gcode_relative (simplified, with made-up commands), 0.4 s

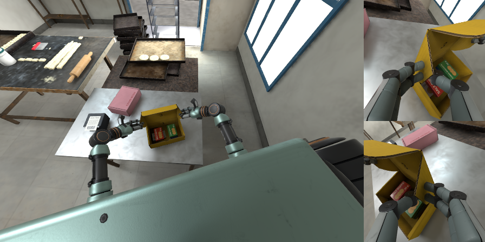R 527 -137 170, 50 64 -58, 62 -73 -27, 0, tips 0 -10 146, 12 6 146, -12 6 146. L 528 120 170, 50 -64 -58, -63 -73 27, 0, tips 0 9 146, 12 -7 147, -12 -7 146. Base. Camera 116 -19 806, 49 -14 -86, -28 -96 0

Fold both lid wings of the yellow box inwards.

T1 G91 G1 X-23.1 Y17.1 Z-14.2 A6.7 B-9.9 C-16.8 S0.5
T1 M100 (thumb) 0.0 1.9 -0.8
T1 M100 (index) 0.0 0.9 1.0
T1 M100 (middle) 0.0 1.8 0.8
T2 G91 G1 X-23.7 Y-16.3 Z-14.3 A-6.6 B-9.8 C16.6 S0.0
T2 M100 (middle) 0.0 -1.1 -0.4
